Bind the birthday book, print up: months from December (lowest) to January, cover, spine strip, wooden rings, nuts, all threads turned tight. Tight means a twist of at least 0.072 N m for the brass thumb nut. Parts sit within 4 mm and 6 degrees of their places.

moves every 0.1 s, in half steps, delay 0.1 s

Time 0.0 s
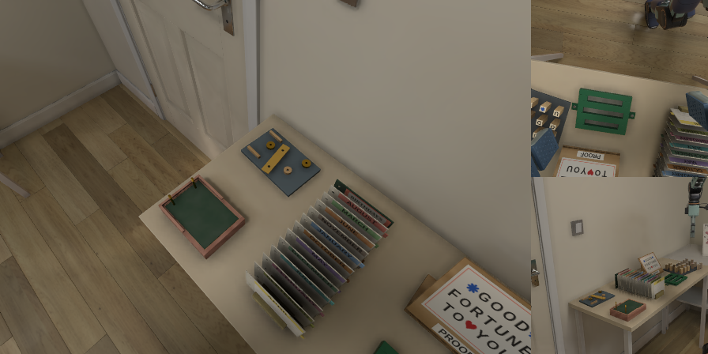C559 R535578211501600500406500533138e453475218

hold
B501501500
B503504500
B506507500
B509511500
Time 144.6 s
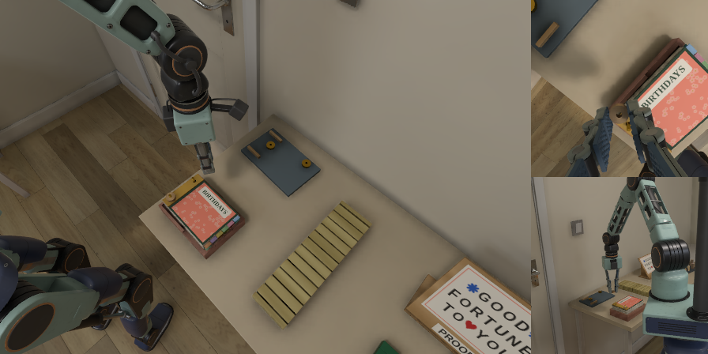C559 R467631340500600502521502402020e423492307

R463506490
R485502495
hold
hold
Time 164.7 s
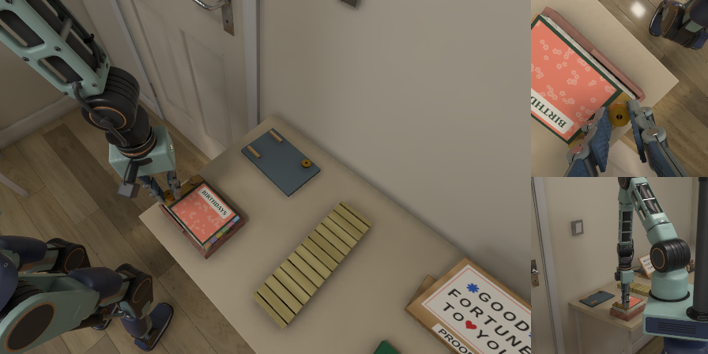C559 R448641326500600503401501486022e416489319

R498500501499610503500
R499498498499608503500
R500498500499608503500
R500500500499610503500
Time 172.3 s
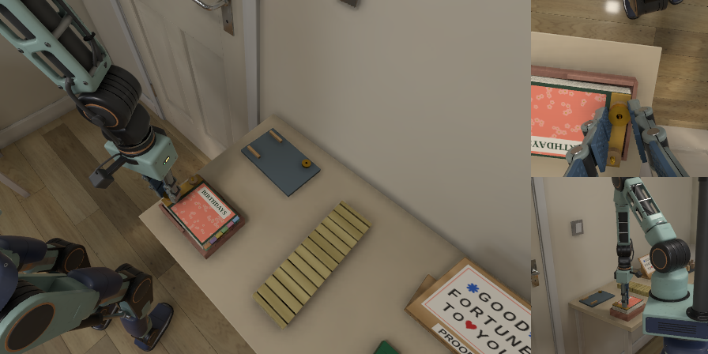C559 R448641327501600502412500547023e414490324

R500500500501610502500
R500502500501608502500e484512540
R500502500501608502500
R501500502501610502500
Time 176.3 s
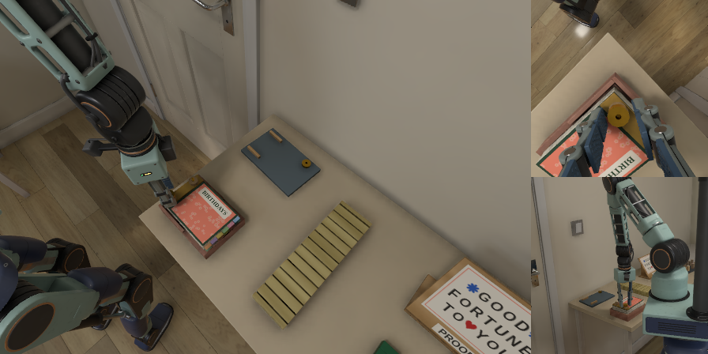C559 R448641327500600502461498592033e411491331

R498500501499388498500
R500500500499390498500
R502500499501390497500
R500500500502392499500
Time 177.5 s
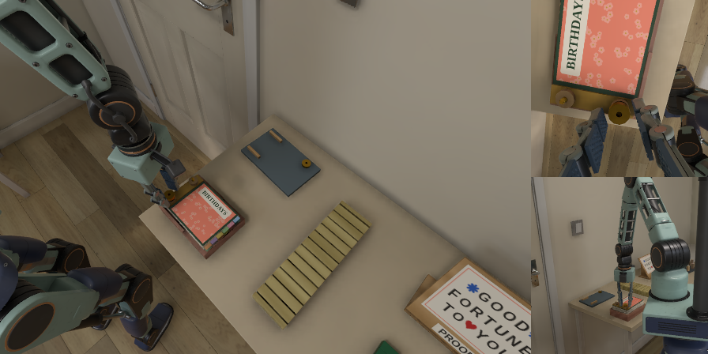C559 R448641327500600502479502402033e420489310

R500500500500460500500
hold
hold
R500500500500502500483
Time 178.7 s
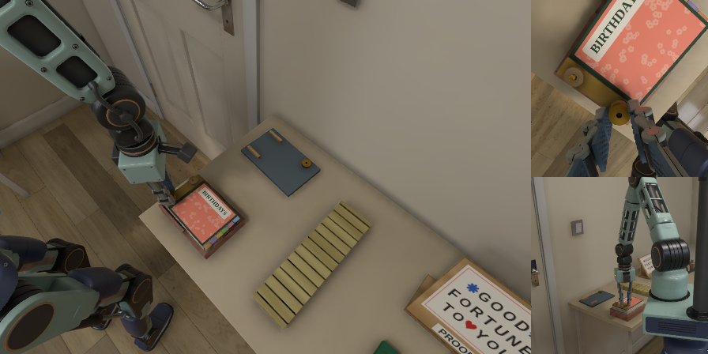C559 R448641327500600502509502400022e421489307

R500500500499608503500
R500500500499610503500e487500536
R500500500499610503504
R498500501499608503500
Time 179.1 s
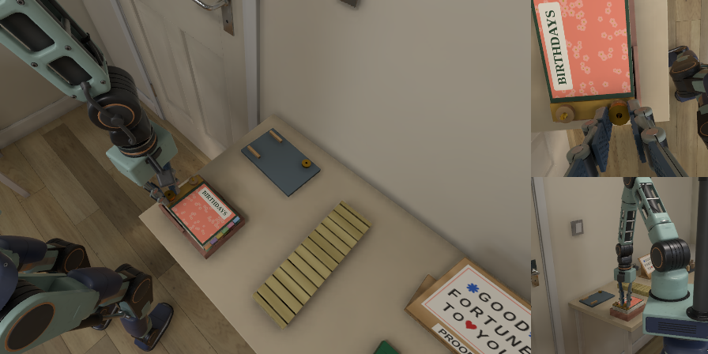C559 R448641327500600502435502424022e418489313

R498500501499610503500
R500500500499608503500
R500500500499608503500
R500500500499608503500e483504541
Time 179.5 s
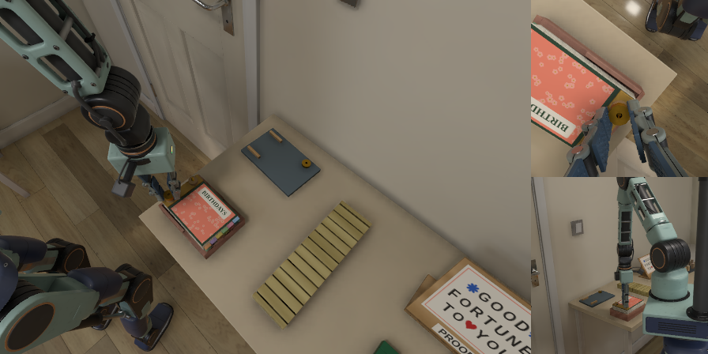C559 R448641327500600502400500498022e416489319

R498500501499608503500
R498500501499610503500
R498500501499610503500
R500500500500610504500
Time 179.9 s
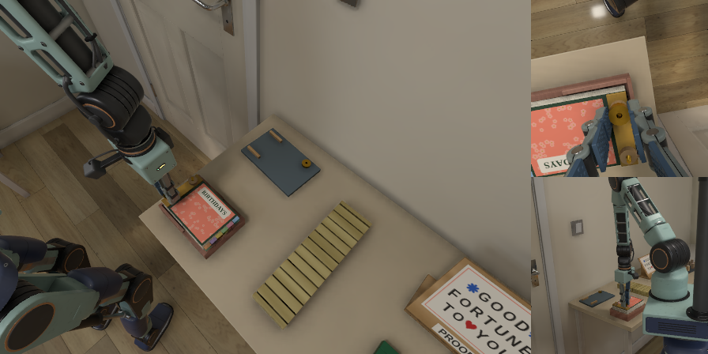C559 R448641327501600502431499572022e412490328

R500500500500610504500
R500500500499610503500
R500500500501610502500
R500500500501610502500e483518541
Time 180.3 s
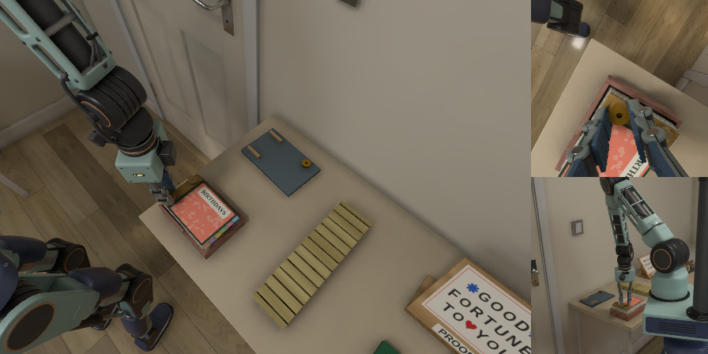C559 R448641327500600502507498600022e409493336

R500500500499610503500
R500502500499610503500
R500500500501610502500
R500500500499610503500
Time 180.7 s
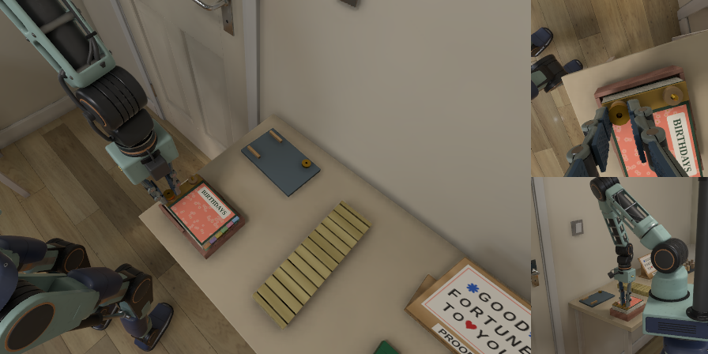C559 R448641327500600502579499562022e405497345

R500500500499612503500
R500500500498610501500
R500500500498610501500
R500500500499612503500
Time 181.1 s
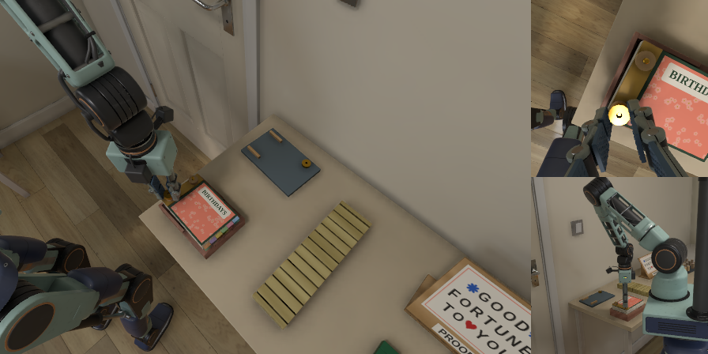C559 R448641327500600502599500483022e402501351

R500500500501610502500e486522527
R500500500501582502500
R500500500499540503500
hold
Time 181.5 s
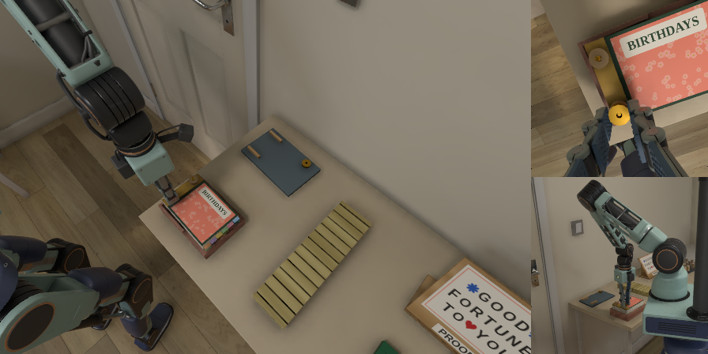C559 R448641327501600502560501420022e399505357

hold
hold
R500500500500528500500
R500500500501550502500
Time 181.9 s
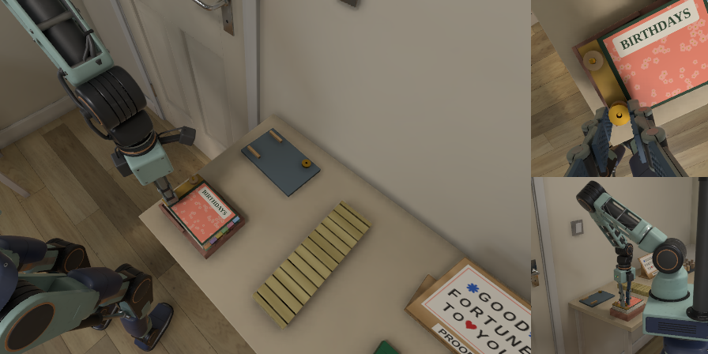C559 R448641327500600502556501417022e398505357

R500500500501536502500
hold
hold
R500500500500500500510
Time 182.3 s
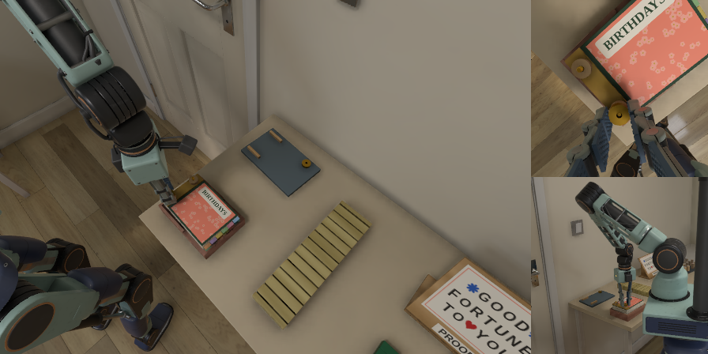C559 R448641327500600502533502406022e398506358

hold
hold
hold
R500500500500492500500
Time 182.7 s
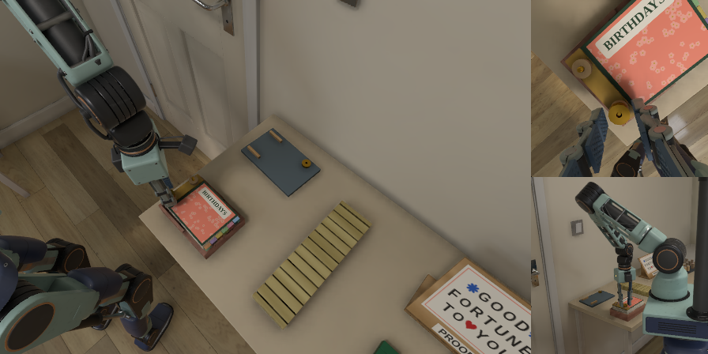C559 R448641327500600502533502406032e398506358

R500500500500452500500
R500502500502412499500e510488485
R500502500501394497500
R500500500501390497500
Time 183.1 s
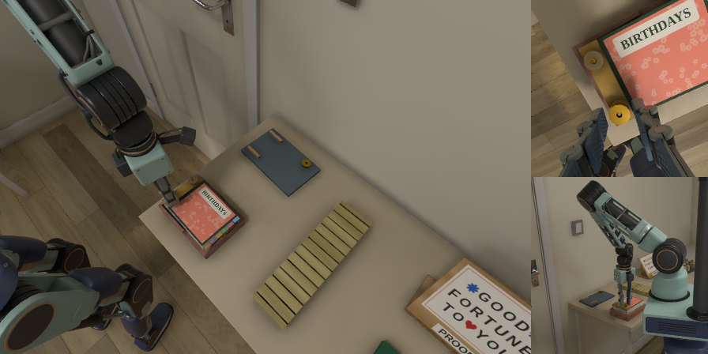C559 R448641327500600502563502423032e399505357

R498500501499390498500
R500502500499390498500
R500502500501392497500
R502500499502390499500e517482471
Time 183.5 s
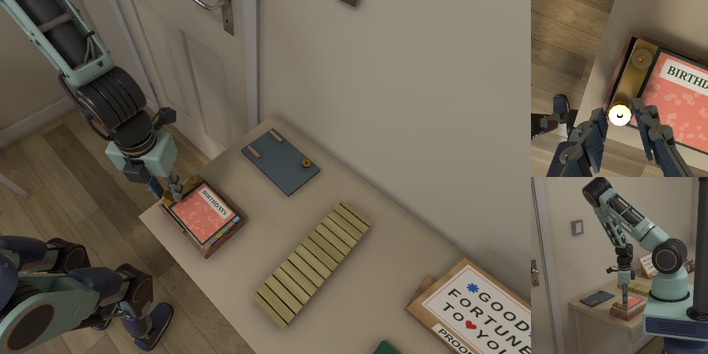C559 R447642327500600502600500496032e402501351

R500500500500388500500
R501500502501390497500
R500500500501390497500
R499500498501392497500
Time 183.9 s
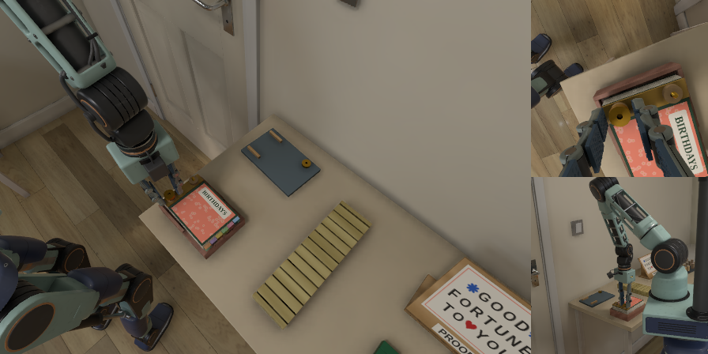C559 R448642327500600502570498572032e406496344

R500502500499390498500
R500502500499398498500e516490472
R500500500500436500500
hold
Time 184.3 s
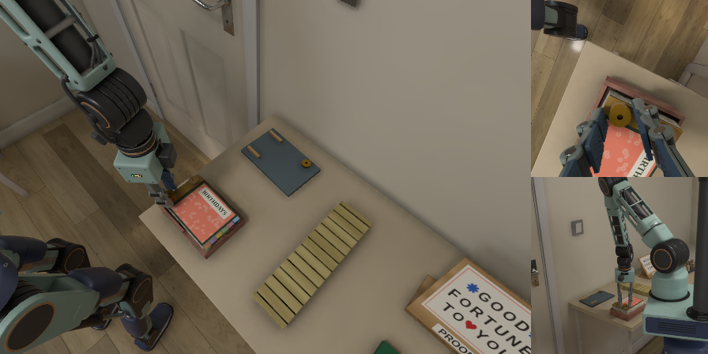C559 R448642327501600502496498600032e409493336

R500500500500498500500
R500500500500500500484
hold
R500500500
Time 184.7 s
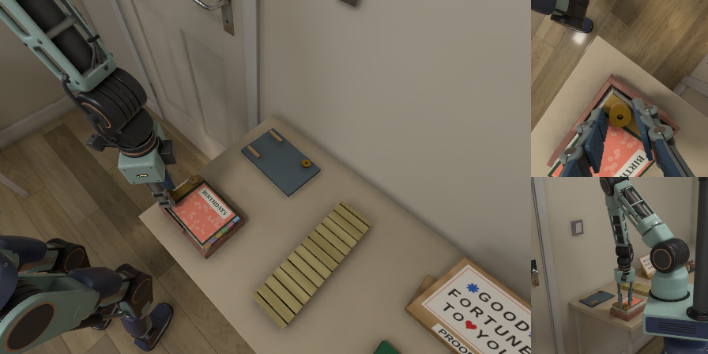C559 R448642327500600502487498599031e410493335

hold
hold
R500500500500500500491
R500500500500508500500
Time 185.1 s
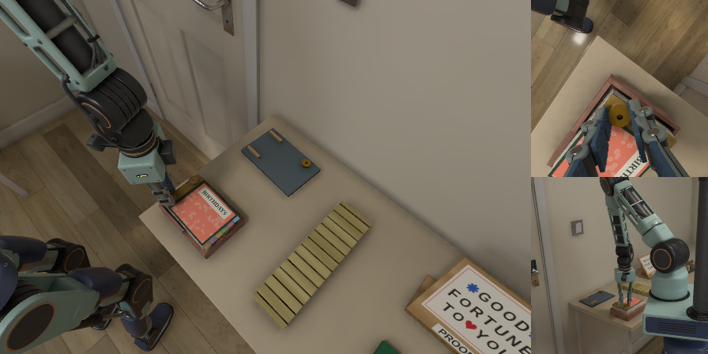C559 R448642327500600502487498599023e410493335

R500500500500542500500
R500500500501580502500
R500500500501598502500
R500500500499602503500
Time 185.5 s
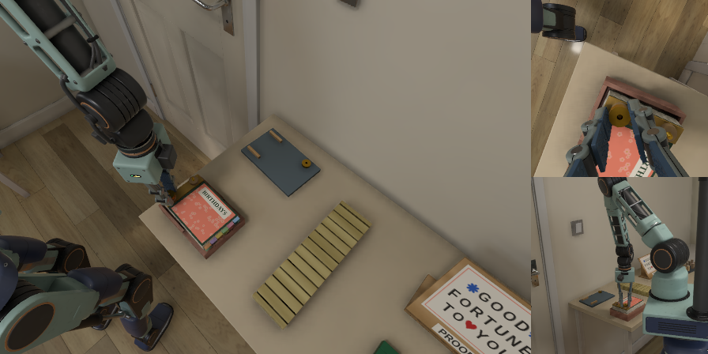C559 R448642327500600502518498598023e409494338

R500500500499602503500e480520540
R500500500499602503500
R500500500499602503500
R500500500499602503500
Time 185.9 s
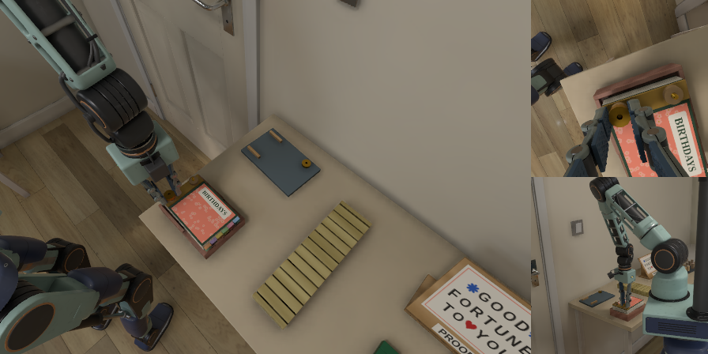C559 R448642327500600502581499558023e405498345

R500502500499600503500
R500502500499600503500
R500500500499602503500
R500500500499600503500e485522530
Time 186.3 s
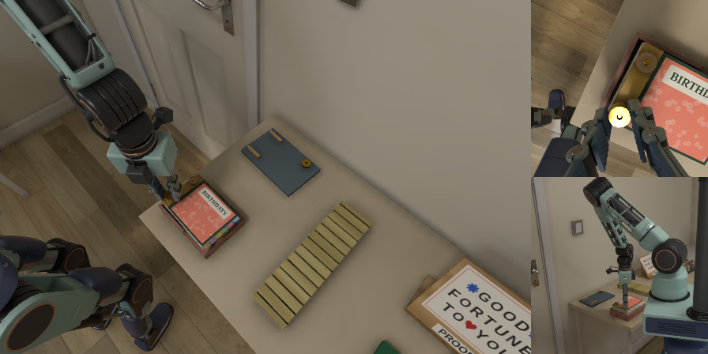C559 R448642327500600502599500485023e402501351

R498502501499600503500
R498500501499594503500
R500500500501558502500
hold
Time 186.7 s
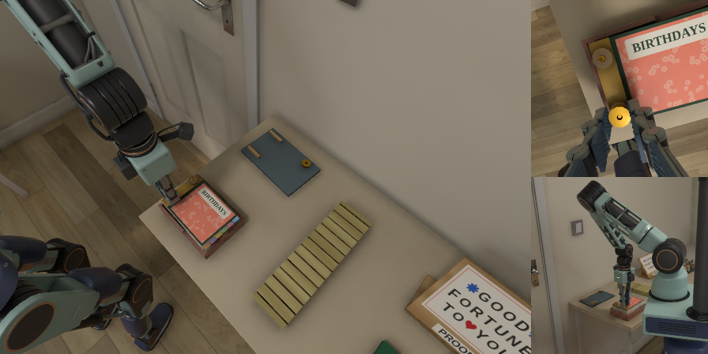C559 R448642327500600502563501422023e399506357

R500500500500504500500
hold
hold
R501500497501526502500
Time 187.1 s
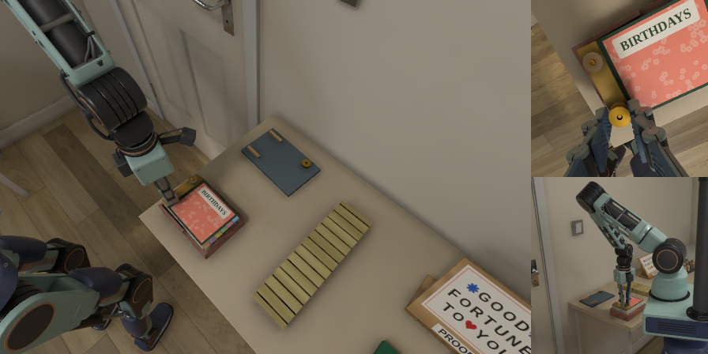C559 R448642327500600502555501417023e399506358

R501500497501548502500
R500500500501536502500
hold
hold
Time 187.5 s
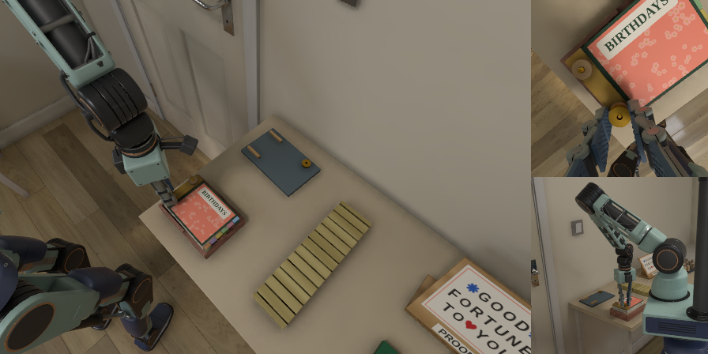C559 R448642326500600502534502406023e398507358

hold
R499500503502500499510
hold
R500500500
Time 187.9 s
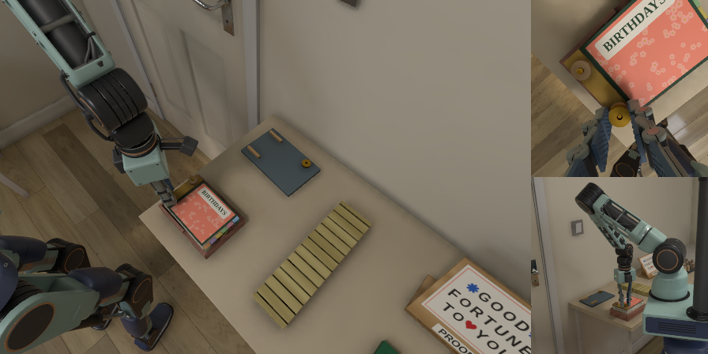C559 R448642327500600502534502406025e398507359

hold
R500500500500474500500
R500500500500430500500e505492492
R500500500499400498500
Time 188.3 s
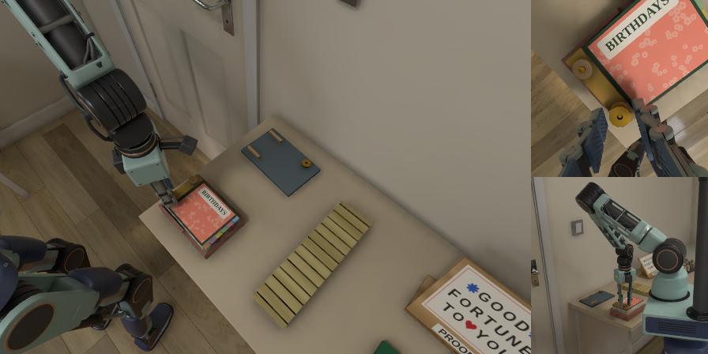C559 R448642327500600502541502409033e399506358

R499500498501390497500
R500498500501390497500
R502498499499390498500e512482477
R500500500499390498500
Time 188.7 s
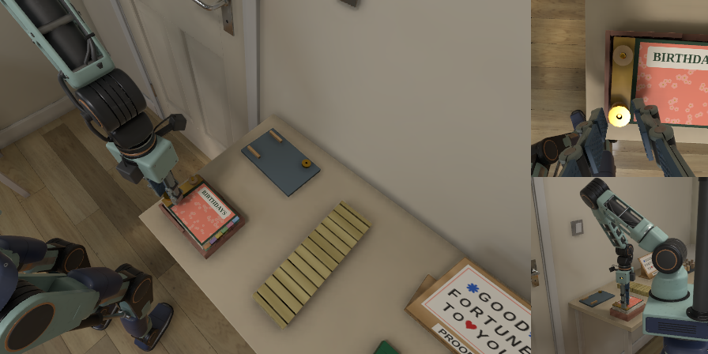C559 R447642327500600502594500465033e401502353

R500502500502390499500e515484475
R500500500502392499500
R500500500501390497500
R500498500501390497500
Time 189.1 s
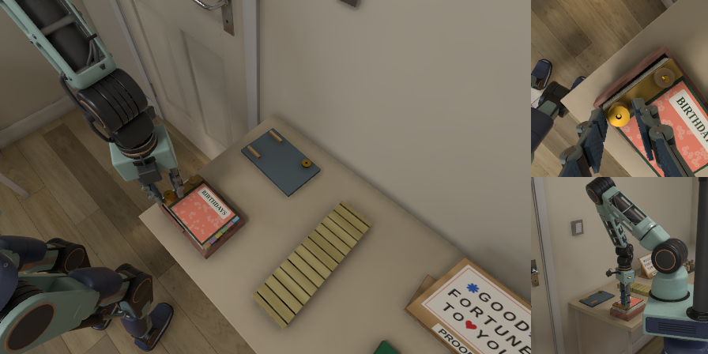C559 R448642327500600502589499546033e404499347

R499500498499392498500
R500500500499392498500
R500500500501388497500
R500498500502416499500
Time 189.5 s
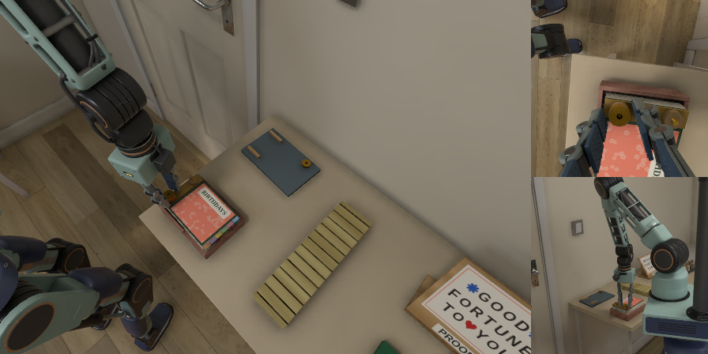C559 R447642327500600502525498597033e408494339

R500500500500462500500
hold
hold
R499500498500500500483
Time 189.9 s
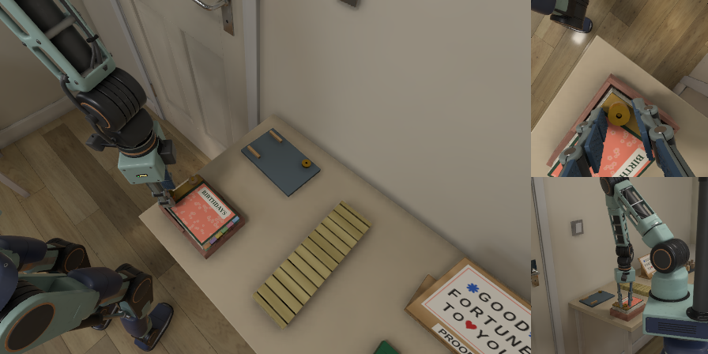C559 R448642327500600502487498599033e410493335

hold
R500500500
hold
hold
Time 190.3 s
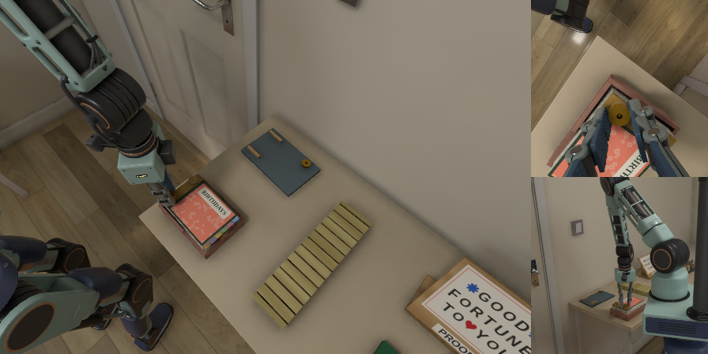C559 R448642327500600502487498599024e410493335

hold
R500500500500524500490
R500500500501564502500e488510531
R500500500499592503500
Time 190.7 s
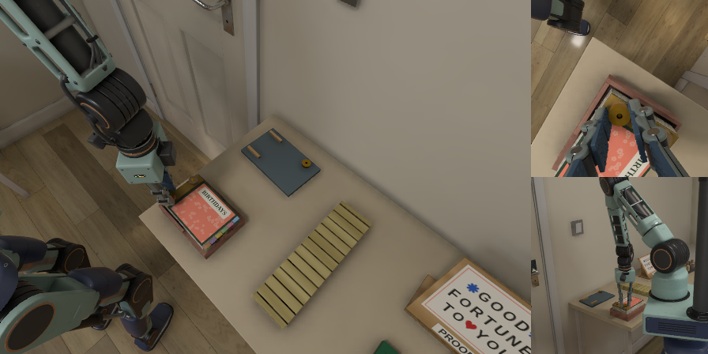C559 R448642327500600502500498600023e409493335

R501500502499600503500
R500500500499602503500
R500500500500600500500
R499500498498602501500
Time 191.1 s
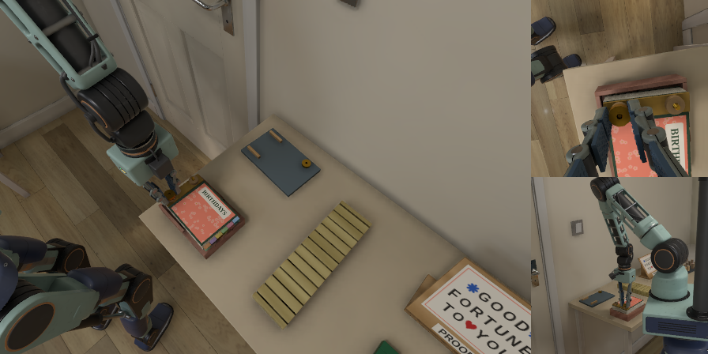C559 R448642327500600502568498574023e406497344

R499500498499606503490
R499500498499604503490
R500500500499604503490
R500500500499604503500e484522531
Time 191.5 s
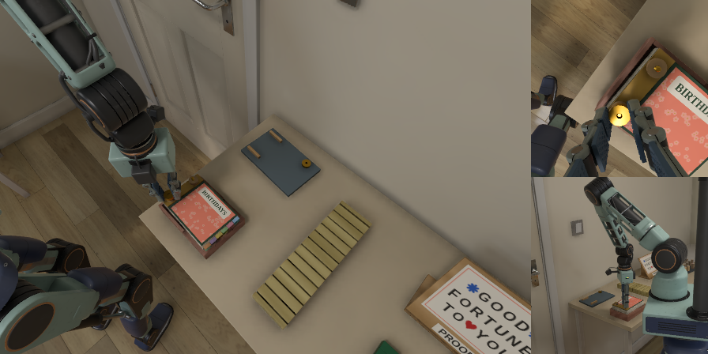C559 R448642327500600502600500506023e403500350

R500500500498604501490
R500500500500604500490
R500500500500604500490
R499500498499578503500
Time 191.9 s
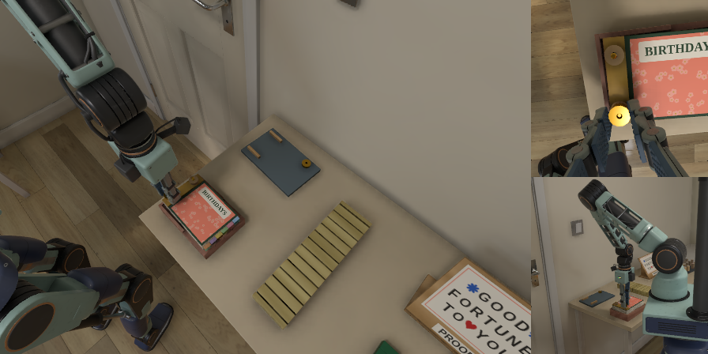C559 R448642327500600502576501435023e400504356

R500500500501540502490
R502500499500512500490
R500500500500504500490
hold
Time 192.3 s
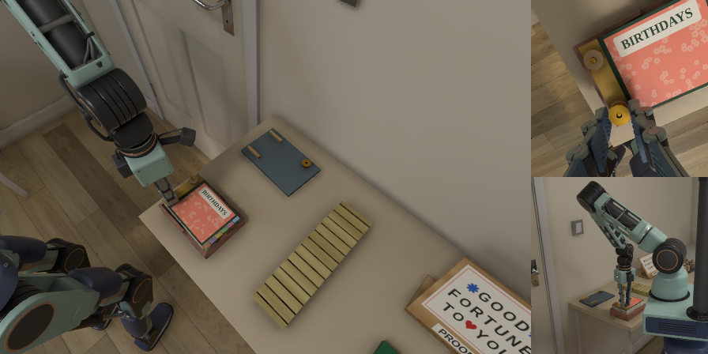C559 R447642327500600502556502417023e399506357

hold
hold
R500500500500528500500
R500500500500552500500e490514515
R500500500498538501500
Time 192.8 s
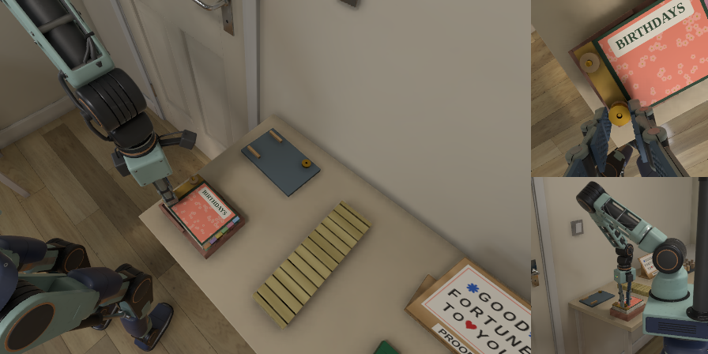C559 R448642327500600502544502410024e399506358

hold
R502500499500502500500
hold
hold
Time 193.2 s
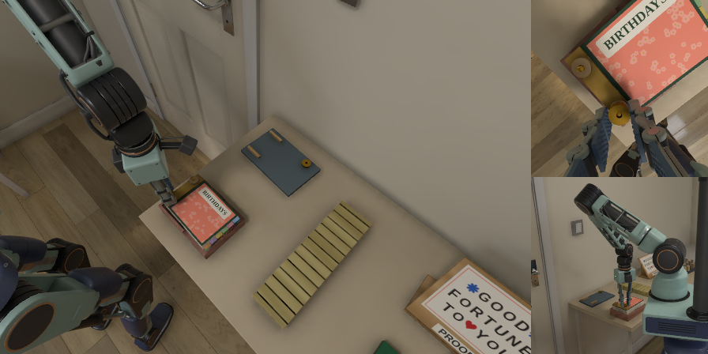C559 R448642327500600502534502406023e398508360

R500500500500502500515
hold
hold
hold
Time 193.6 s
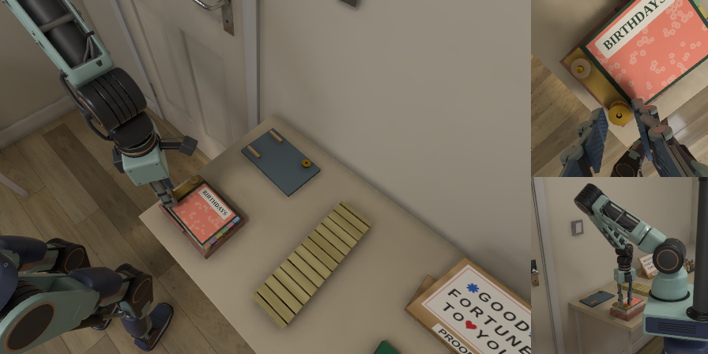C559 R448642327500600502533502406037e398508359

R500496500
R500476500
R502456503500496500500
R513454513500486500500
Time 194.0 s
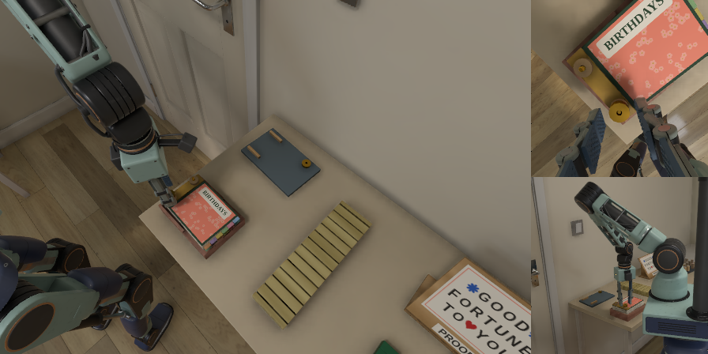C559 R448638327500600502534502406038e396506359

R524464525500474500500
R534482533500466500500
R538498536500462500500
R537504534500462500500
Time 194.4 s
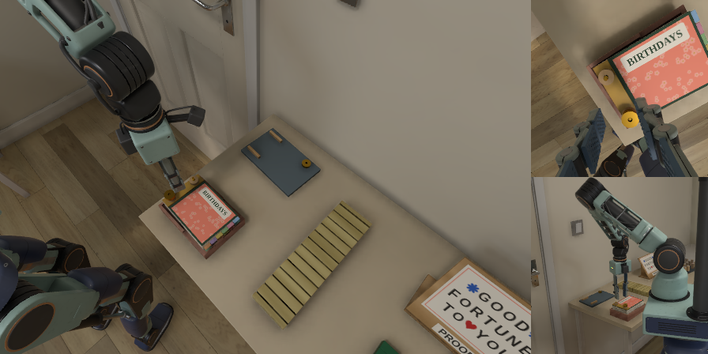C559 R454632333500600502556501417038e394503358

R535504535500464500500
R536504537499464498500
R538506536501462497500
R538506536502462499500
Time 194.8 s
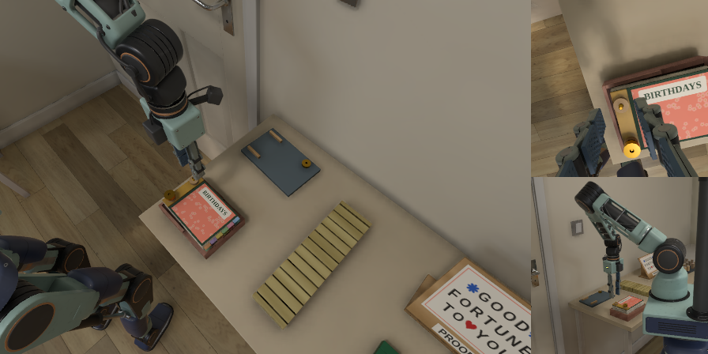C559 R461633340500600501574501433038e396506359

R537504534500462500500
R536502537499464498500
R535504535501464497500
R538504536502462499500e518520503
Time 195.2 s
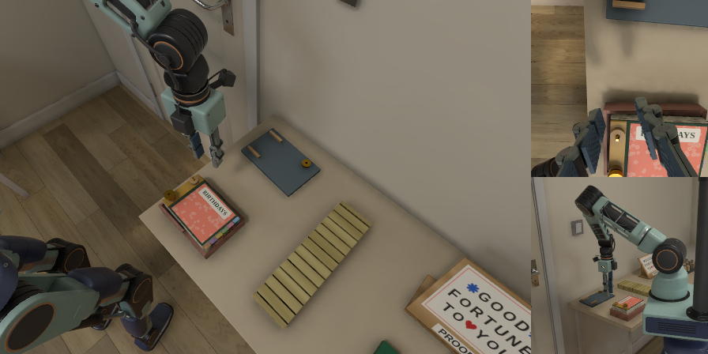C559 R469634348500600501590500457038e400510359

R538504536502464499500
R535506535500464500500
R535504535500462500500
R538504536501462497500
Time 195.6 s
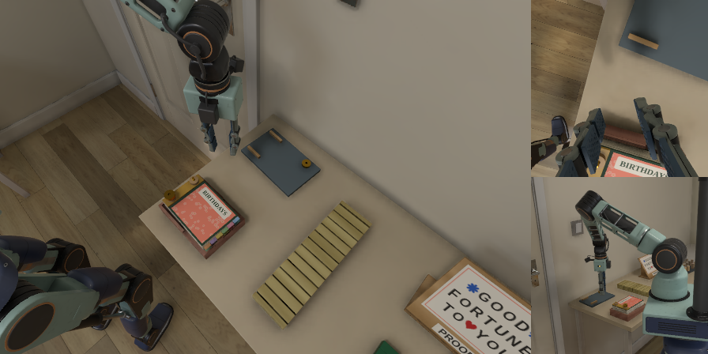C559 R477635356499600501599501484038e405514360

R538504536501464497500
R537504534500464500500
R538504536500462500500
R538506536502462499500
